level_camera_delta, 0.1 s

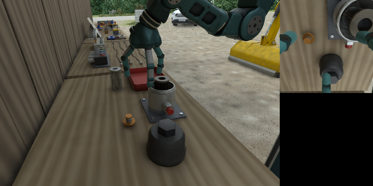R 12 196 498, -1 100 -1, 94 1 -33, 111, tips 0 -64 152, 55 32 152, -55 32 152. Base. Camera 364, -1 47 88, 100 3 0

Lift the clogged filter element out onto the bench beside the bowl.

R538497532501506499501t500500500i500500500m500500500 B500500500
